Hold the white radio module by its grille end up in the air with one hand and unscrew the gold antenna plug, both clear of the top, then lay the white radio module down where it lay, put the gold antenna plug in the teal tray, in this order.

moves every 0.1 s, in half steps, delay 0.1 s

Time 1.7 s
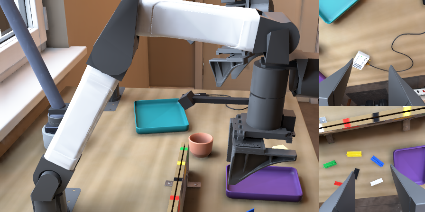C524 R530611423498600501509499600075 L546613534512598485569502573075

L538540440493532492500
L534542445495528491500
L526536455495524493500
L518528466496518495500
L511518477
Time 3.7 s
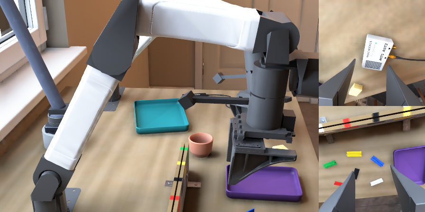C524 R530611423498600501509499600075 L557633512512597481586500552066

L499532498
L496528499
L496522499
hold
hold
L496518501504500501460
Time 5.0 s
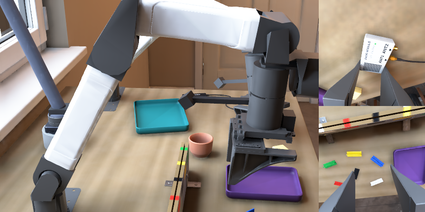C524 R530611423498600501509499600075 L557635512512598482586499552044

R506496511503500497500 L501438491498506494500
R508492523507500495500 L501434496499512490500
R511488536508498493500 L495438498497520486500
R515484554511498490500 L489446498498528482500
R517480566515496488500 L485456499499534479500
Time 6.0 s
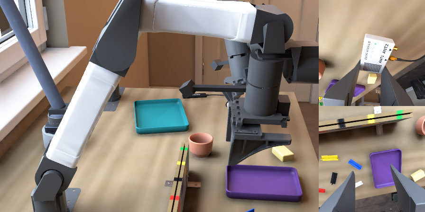C524 R532610444502599517505483598075 L551622513521595476597483518044

R514494574518496496495 L482478504498536475500
R513494572516496496500 L484478502497534473500
R513496572516496496496 L483480500495534474500
R513498572516498498500 L479484495496536476500
R511500573516496498495 L477486495496536476500
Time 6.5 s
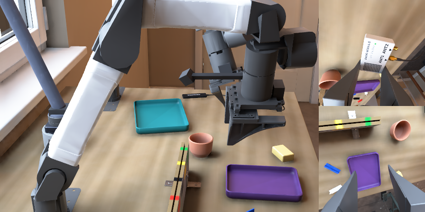C524 R534608460504596529501471596066 L546620514529590467594466490044

R512498570516496496500 L478486497495536474500
R512494570518496496495 L477484500495534474500
R512494570518496496500 L478484499497534473500
R510494571518496498495 L478486497496534472500
R511496573516496498500 L475488496496536472500
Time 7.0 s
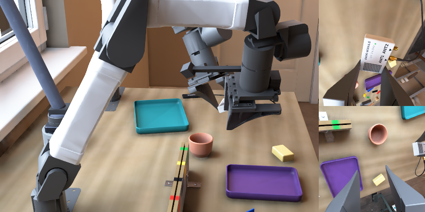C524 R536607476505591541498459591051 L541619515535584458580450466044

R511496573516496498497 L475488496495534474500
R509494571516496496500 L476486498494534472500
R507494568518496496500 L478486497496534472500
R506494570518496498500 L478488497496534470500
R507494572518494498500 L477490495496534470500
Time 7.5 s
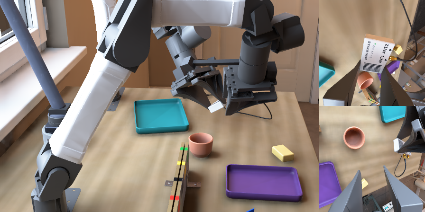C524 R537605491506585552494448585048 L535619516538577448557436448044

R506492570516494498500 L476490498496532470500
R505492568516494498500 L478488497496530470500
R506492564516496498500 L480488497494528470500
R506492557515496499500 L482488498495526474500
R504494545511496500500 L486488497494520479500
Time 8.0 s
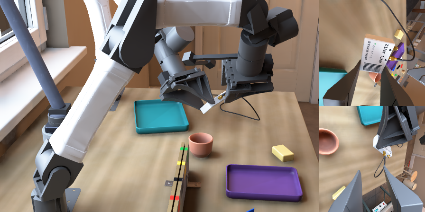C524 R537603506506578563490438578048 L529620517539568438530427439044

R502498535508496499500 L493486498496512482500
L499486498496506489500
R503502514
hold
hold
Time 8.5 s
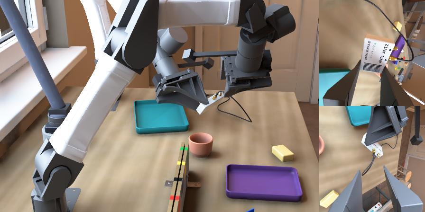C524 R538601510505575565488436575048 L527620518539565435521425437044

hold
R501504510
hold
hold
R500498511504498501496
R496496512508498499491
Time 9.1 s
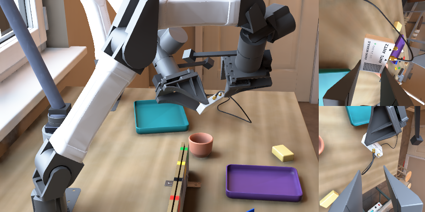C524 R538601510505575566488435575044 L527620518539565435521425437044

R492504520511500502500
R485514524510504509494
R485522524505516520500
R490524525498528530495
R490520520491542541500
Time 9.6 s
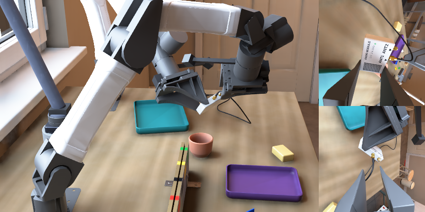C524 R536607515503573568504432573028 L527620518539565435521425437044

R490518520485550548494
R489526517479554554500
R490534514478554557496
R494532513480550552500
R496526512482544545500
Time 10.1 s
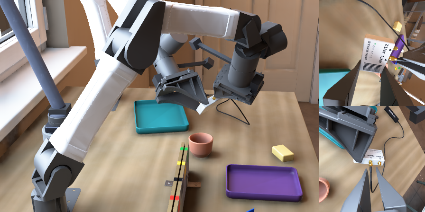C524 R534610518497582558560456566018 L527620518539565435521425437044

R497516510485532531500
R501512508490522520500
R499510504493512511500
R501512504496504506497
R499512503497502503497
